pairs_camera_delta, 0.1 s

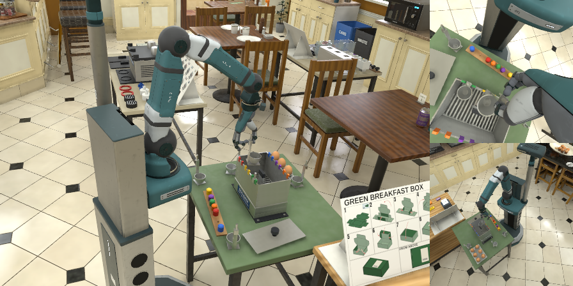R 156 -8 1467, 55 71 45, -84 50 23, 28, tips 18 53 117, 23 72 97, 4 120 123. Base. Camera 1033, 5 -86 -51

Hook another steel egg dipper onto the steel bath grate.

position x=+6 y=+10 z=+10 rotation rx=+0.4 ry=-6.8 rz=-4.0 grip=-14 thumb thumb_x=+0 thumb_y=+6 thumb_z=-3 index index_x=+0 index_y=-1 index_z=+1 middle middle_x=+0 middle_y=+0 middle_z=+0 | base forward=+0 left=+0 turn_left=+0.0
